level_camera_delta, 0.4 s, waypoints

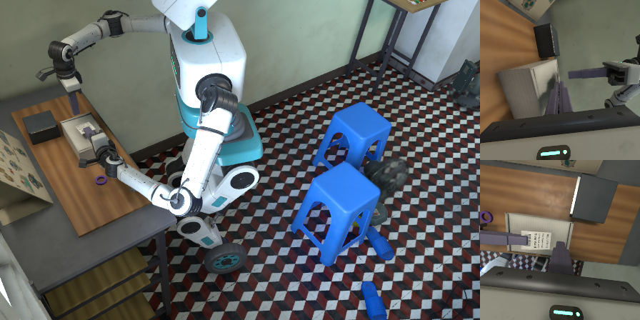R -534 1080 1227, 0 100 0, -57 0 82, 0. L -474 1105 1147, -57 18 81, -11 -98 14, 0. Base. Camera 1923, 6 73 69, 100 -8 0

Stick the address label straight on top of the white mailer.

R520526472500499500501 L497510501500500500499 B500500500
